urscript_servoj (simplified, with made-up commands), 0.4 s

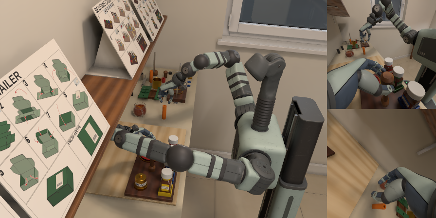R joints 157 50 57 116 77 -11 -23, 462 -265 181, 0 0 -100, 99 -12 0, 14, tips 13 21 104, 13 58 105, 5 37 62, -8 34 55. L joints 112 18 57 54 -10 -103 -34, 472 68 161, -75 2 -66, 3 100 -1, 36, tips 14 -13 105, 21 -62 105, 5 -60 105, -8 -36 47. Torso joints 534. Base. Camera 320 1165 977, 9 -86 -51, -99 -14 6
right: servoj([2.7364, 0.8707, 0.9895, 2.0274, 1.3405, -0.1873, -0.3969])
right: rq_move(211)
right: set_thumb([0.013, 0.021, 0.104])
right: set_index([0.013, 0.058, 0.105])
right: set_middle([0.005, 0.037, 0.062])
right: set_ring([-0.008, 0.034, 0.055])
left: servoj([1.9511, 0.3144, 0.9911, 0.9357, -0.1800, -1.7905, -0.5966])
left: rq_move(142)
left: set_thumb([0.014, -0.013, 0.105])
left: set_index([0.021, -0.062, 0.105])
left: set_middle([0.005, -0.060, 0.105])
left: set_ring([-0.008, -0.036, 0.047])
set_torso([0.534])
set_base([0.000, 0.000, 0.0000])

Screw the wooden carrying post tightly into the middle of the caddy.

right: servoj([2.7371, 0.8722, 0.9894, 2.0288, 1.3407, -0.1869, -0.3968])
right: set_index([0.013, 0.057, 0.105])
right: set_middle([0.005, 0.036, 0.061])
left: servoj([2.2458, 0.5409, 0.7745, 1.4092, -0.1519, -1.2451, -0.5033])
left: rq_move(104)
left: set_thumb([0.012, -0.009, 0.105])
left: set_index([0.020, -0.069, 0.105])
left: set_middle([0.005, -0.069, 0.105])
left: set_ring([-0.008, -0.034, 0.054])
set_base([0.000, 0.000, 0.0005])
